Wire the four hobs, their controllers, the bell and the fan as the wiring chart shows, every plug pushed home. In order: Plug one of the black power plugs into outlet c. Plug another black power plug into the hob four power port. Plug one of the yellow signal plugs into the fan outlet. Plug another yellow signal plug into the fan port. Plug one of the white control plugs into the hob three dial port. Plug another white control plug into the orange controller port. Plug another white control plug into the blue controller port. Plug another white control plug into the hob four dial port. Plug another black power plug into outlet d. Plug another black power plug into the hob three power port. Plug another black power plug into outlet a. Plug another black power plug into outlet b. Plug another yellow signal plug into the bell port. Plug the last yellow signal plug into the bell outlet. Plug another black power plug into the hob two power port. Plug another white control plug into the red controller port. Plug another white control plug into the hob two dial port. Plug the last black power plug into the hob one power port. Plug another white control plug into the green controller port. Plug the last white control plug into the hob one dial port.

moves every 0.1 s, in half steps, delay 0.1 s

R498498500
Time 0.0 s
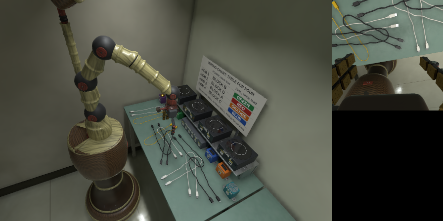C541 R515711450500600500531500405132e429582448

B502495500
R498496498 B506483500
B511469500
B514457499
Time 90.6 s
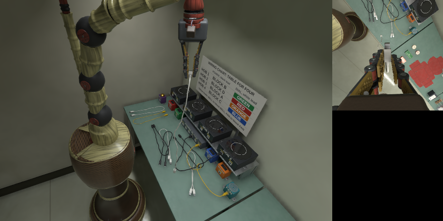C541 R526579397510599498598489486015e428556422

hold
hold
hold
hold
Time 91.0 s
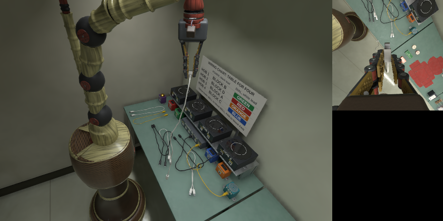C541 R526579397510599498598489486015e428556422

hold
hold
R502496476498496500500
R509496453496490498500
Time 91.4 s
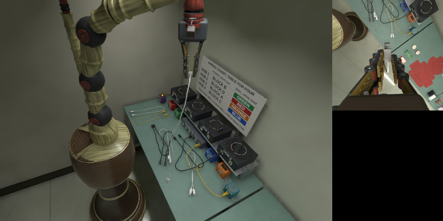C541 R526579395511599497599489488015e428557421

R512498441496488498500
R510500439496488498500
R510516441496490500500
R510530443496490502500
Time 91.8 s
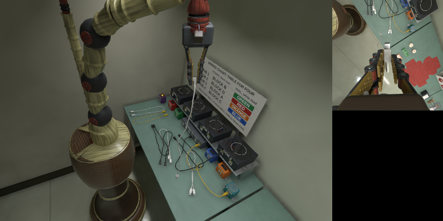C541 R529579384512599496599488496015e432557419

R508538445496488504500
R510538441498488504500
R515538423496486502500
R520538406496484500500
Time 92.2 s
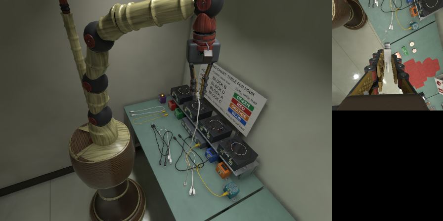C541 R532588371509600496600491504015e437558415

R513540431498486502500
R504540468498490504500
R498536494498492504500
R494536500500492504500
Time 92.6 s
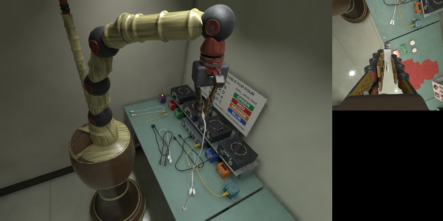C541 R535598358507600497599494514015e443560410

R498550494500492504500
R501566486502494506500
R505576482502494506500
R503580490502494504500
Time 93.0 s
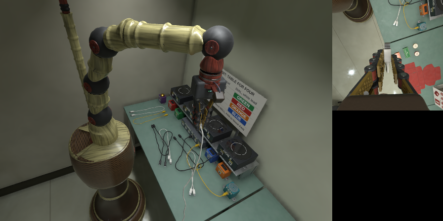C541 R535610357503600498598497519015e443561409

R492582531502496502500
R481582575500498502500
R477580598500502502500
R481582598502506502500
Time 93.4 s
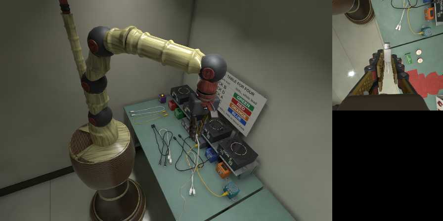C541 R534631368501600499598500521015e438560414

R488586587502508502500
R492588581502508500500
R494586581504508500500
R492582585504512500500
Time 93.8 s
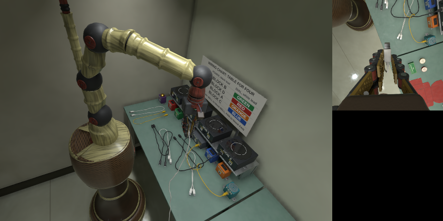C541 R532650386500600500599500515015e435561418

R498580586502518500500
R504580586502526500500
R512578581504534498500
R519574577504540498500
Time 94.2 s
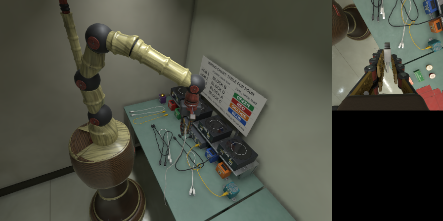C541 R533666402499600500600501501015e436562420

R523572573504544498500
R527572568504546498500
R531570564506548498500
R534570562506548498500
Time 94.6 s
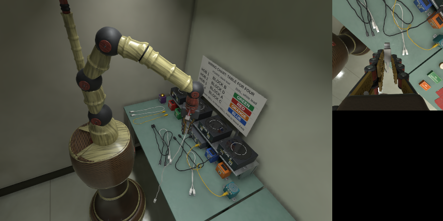C541 R539684419500600502593501464015e446566423

R538570559504550496500
R540572557504550496500
R542572555504548496500
R542576553504546496500
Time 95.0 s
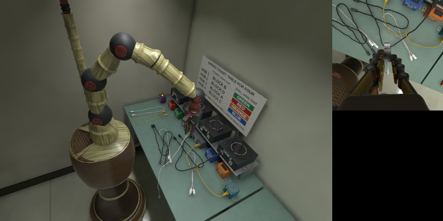C541 R547698430502600504578500437015e456570425

R544580553502544496500
R546584551502542496500
R550586553504536496500
R550590553504528496500
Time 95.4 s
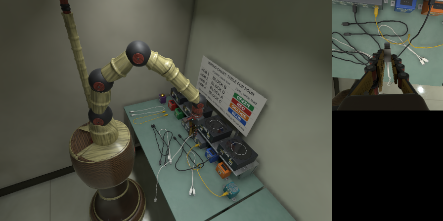C541 R558719443505600503552500415015e475581431

R552592553502518498500
R554592552502510498500
R558590550
R557582544
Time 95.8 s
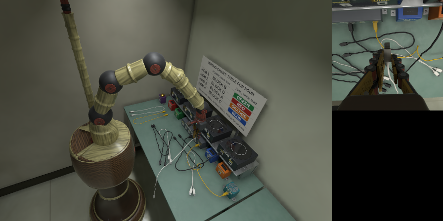C541 R569739454505600503544500410015e491596438

R557558538
R554530532
R548508523
R535500514
